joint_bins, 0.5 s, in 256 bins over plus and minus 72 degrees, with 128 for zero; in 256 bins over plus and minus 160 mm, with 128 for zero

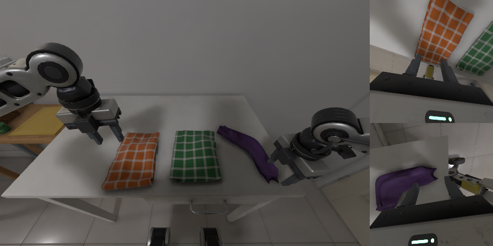R joints 77 83 -91 134 -101 82 -43, 295 -303 203, 0 -1 -100, -100 -8 0, 64. L joints 74 59 -63 126 91 -106 75, 348 223 303, 0 0 -100, 16 -99 0, 49. Torso joints 376. Base. Head 0 45. Camera 122 0 593, 71 0 -71, 0 -100 0

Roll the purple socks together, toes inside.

120 125 123 124 118 119 129 148 128 128 128 128 128 128 128 114 128 128 128 128 128 128
